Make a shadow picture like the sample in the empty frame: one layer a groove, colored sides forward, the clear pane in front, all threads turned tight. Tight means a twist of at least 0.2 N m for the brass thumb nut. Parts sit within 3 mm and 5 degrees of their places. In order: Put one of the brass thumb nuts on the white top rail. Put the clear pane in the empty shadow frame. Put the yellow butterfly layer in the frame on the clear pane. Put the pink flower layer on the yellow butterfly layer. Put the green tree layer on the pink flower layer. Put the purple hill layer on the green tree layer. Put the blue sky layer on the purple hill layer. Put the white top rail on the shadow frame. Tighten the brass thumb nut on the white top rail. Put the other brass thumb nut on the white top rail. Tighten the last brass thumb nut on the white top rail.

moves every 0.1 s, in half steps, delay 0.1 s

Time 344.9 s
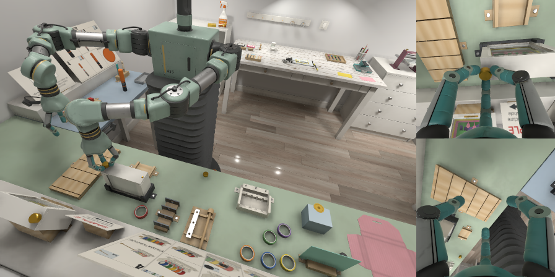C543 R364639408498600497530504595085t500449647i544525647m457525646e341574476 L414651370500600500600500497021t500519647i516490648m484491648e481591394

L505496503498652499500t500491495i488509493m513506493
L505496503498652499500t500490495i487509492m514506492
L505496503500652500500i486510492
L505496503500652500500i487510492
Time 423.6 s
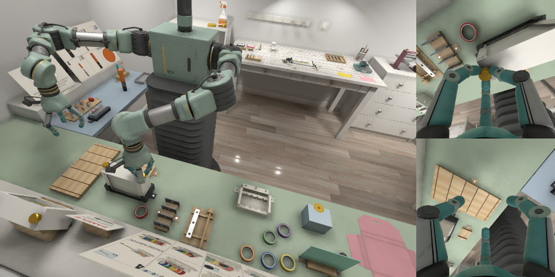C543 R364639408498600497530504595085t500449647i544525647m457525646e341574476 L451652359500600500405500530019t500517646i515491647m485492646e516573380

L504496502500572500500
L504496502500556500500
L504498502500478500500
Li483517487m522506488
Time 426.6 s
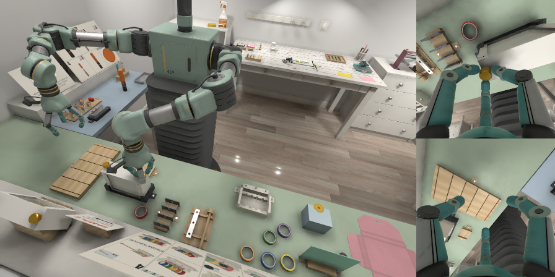C543 R364639408498600497530504595085t500449647i544525647m457525646e341574476 L451652359500600500401500514024t500520647i517490647m482489646e516573380

Lt500500499m504502500
L504498502t500500499i500500499m504502500
Lt500493497i493504496m506503497
Lt500483493i482511489m516510490
Lt500480491i477513486m520512487
hold
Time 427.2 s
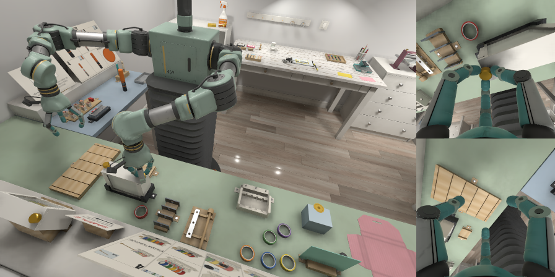C543 R364639408498600497530504595085t500449647i544525647m457525646e341574476 L451652359500600500401500514019t500517646i515491646m485491646e516573380

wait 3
L504496502500506500500
L504496502500512500500
L504496502500520500500
L504496502499526502500
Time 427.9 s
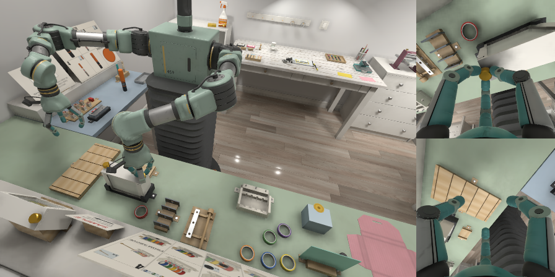C543 R364639408498600497530504595085t500449647i544525647m457525646e341574476 L451652359500600500402500517019t500517646i515491646m485492646e516573380

L504496502499530502500
L504496502500532500500i480515487m521510487
L504496502500532500500t500480490i479517485m524511485
L504496502500532500500t500478488i477519483m528511482
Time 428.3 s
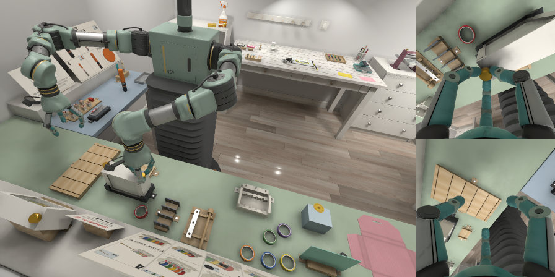C543 R364639408498600497530504595085t500449647i544525647m457525646e341574476 L451652359500600500406500533019t500517646i513489646m483494646e516573380

L504496502500532500500t500475486i475521480m531512479
L504496502500530500500i476521480m532511479
L504496502500526500500i477522480m532510479
L505496503500518500500t500476486
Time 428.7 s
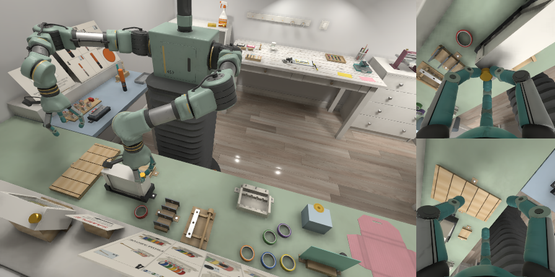C543 R364639408498600497530504595085t500449647i544525647m457525646e341574476 L451652359500600500412500548018t500517646i512489646m483494646e516573380

L505496503500514500500
L505496503500512500500i478523481m533509479
L504496502498512499500
L504496502498512499500i479524481
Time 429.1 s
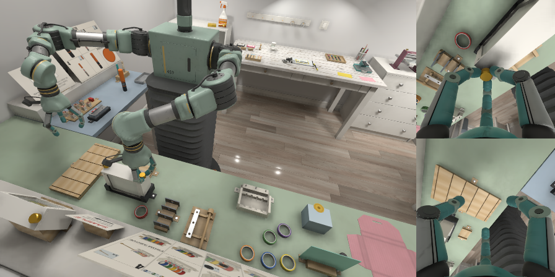C543 R364639408498600497530504595085t500449647i544525647m457525646e341574476 L451652359500600500417500555018t500517646i512489646m483494646e516572380

L504496502498512499500
L504496502500512500500t499476486m533508478
L504496502500512500500t499476486i479525480m534508478
L504496502500512500500
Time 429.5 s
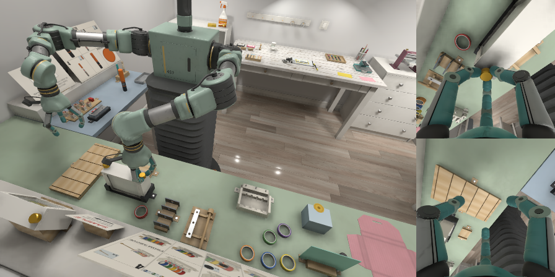C543 R364639408498600497530504595085t500449647i544525647m457525646e341574476 L451652359500600500420500560018t500517646i512489646m483494646e516572380

L505496503500512500500t499476486i480526480
L504498502500498500500
hold
hold
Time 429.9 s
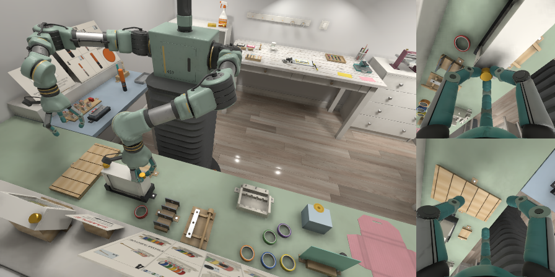C543 R364639408498600497530504595085t500449647i544525647m457525646e341574476 L451652359500600500421500562018t500517646i512490646m483493646e516572380

Lt499476486i480526480m534507478
hold
hold
L503496503500506500500
L503496503500510500500t499476486i480527480
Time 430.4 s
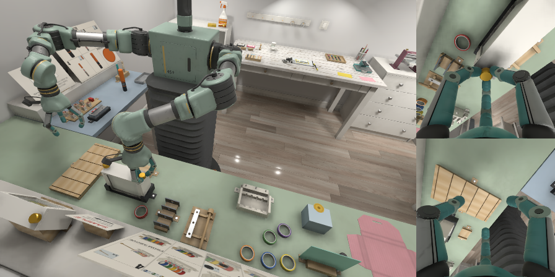C543 R364639408498600496530504595085t500449647i544525647m457525646e341574476 L451652359500600500420500560018t500517646i513490646m484493646e516572380

L504498502500500500500t499476486
Lt499476486
Lt499476486
Lt499476486i480527480
